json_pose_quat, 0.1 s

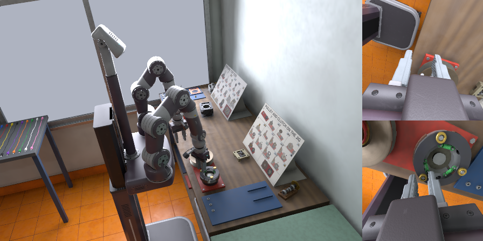R 293 -64 95, 0 0 -100, 52 -85 0, 22. L 233 190 130, 0 0 -100, 99 17 0, 39. Base. Camera 43 -1288 1188, 12 84 -53, 97 -21 -11
{"right": {"position": [0.293, -0.064, 0.095], "rotation": [0.002, 0.963, 0.271, -0.001], "gripper": 0.022}, "left": {"position": [0.233, 0.190, 0.130], "rotation": [0.002, 0.646, 0.764, 0.001], "gripper": 0.039}, "base": [0.000, 0.000, 0.000]}

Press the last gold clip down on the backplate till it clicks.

{"right": {"position": [0.293, -0.064, 0.096], "gripper": 0.000}}
